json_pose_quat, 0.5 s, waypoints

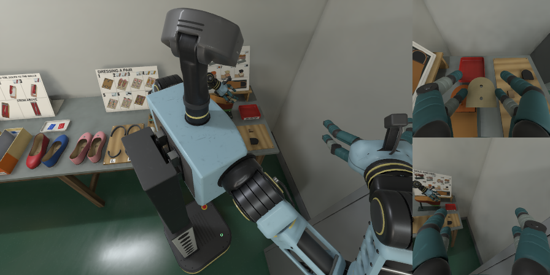R 297 -276 677, 80 53 -29, 60 -72 34, 112, tips 19 -66 131, 19 66 131, -19 66 131, -19 -66 131. L 538 399 205, 69 -36 -63, -46 -89 0, 63, tips 19 40 131, 19 -40 131, -19 -33 132, -19 33 133. Base. Camera -118 -312 975, 33 53 -78, 84 -54 0
{"right": {"position": [0.297, -0.276, 0.677], "rotation": [0.066, -0.715, -0.367, -0.591], "gripper": 0.112, "thumb": [0.019, -0.066, 0.131], "index": [0.019, 0.066, 0.131], "middle": [-0.019, 0.066, 0.131], "ring": [-0.019, -0.066, 0.131]}, "left": {"position": [0.538, 0.399, 0.205], "rotation": [0.103, 0.877, -0.212, 0.419], "gripper": 0.063, "thumb": [0.019, 0.040, 0.131], "index": [0.019, -0.040, 0.131], "middle": [-0.019, -0.033, 0.132], "ring": [-0.019, 0.033, 0.133]}, "base": [0.000, 0.000, 0.000]}

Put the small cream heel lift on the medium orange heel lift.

{"right": {"rotation": [0.065, -0.715, -0.367, -0.591]}, "left": {"position": [0.551, 0.441, 0.188], "rotation": [0.100, 0.878, -0.209, 0.419], "gripper": 0.064, "middle": [-0.019, -0.028, 0.131], "ring": [-0.019, 0.028, 0.132]}}
